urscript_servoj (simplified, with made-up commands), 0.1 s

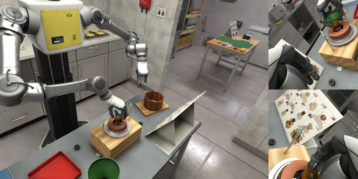R joints 54 34 -77 106 32 -57 52, 598 16 213, -2 0 -100, 76 65 -2, 35, tips 14 25 134, 26 76 135, 7 77 135, -11 43 71. L joints 7 61 -24 133 48 -63 18, 499 296 265, 0 0 -100, -82 57 0, 25, tips 15 -30 134, 25 -71 135, 7 -71 135, -11 -44 71. Torso joints 888. Base. Camera 1099 -468 865, -53 64 -56, 72 69 10
right: servoj([0.9476, 0.6012, -1.3365, 1.8556, 0.5636, -1.0036, 0.8993])
right: rq_move(168)
right: set_thumb([0.014, 0.025, 0.134])
right: set_index([0.026, 0.076, 0.135])
right: set_middle([0.007, 0.077, 0.135])
right: set_ring([-0.011, 0.043, 0.071])
left: servoj([0.1283, 1.0612, -0.4148, 2.3213, 0.8362, -1.1049, 0.3090])
left: rq_move(194)
left: set_thumb([0.015, -0.030, 0.134])
left: set_index([0.025, -0.071, 0.135])
left: set_middle([0.007, -0.071, 0.135])
left: set_ring([-0.011, -0.044, 0.071])
set_torso([0.888])
set_base([0.000, 0.000, 0.0000])

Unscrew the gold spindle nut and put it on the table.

right: servoj([0.8476, 0.4519, -1.2563, 1.8375, 0.3016, -1.4137, 1.3403])
right: set_index([0.025, 0.076, 0.135])
right: set_ring([-0.011, 0.043, 0.072])
left: servoj([0.1291, 1.0606, -0.4156, 2.3196, 0.8359, -1.1048, 0.3084])
left: rq_move(192)
set_base([0.000, 0.000, -0.0002])
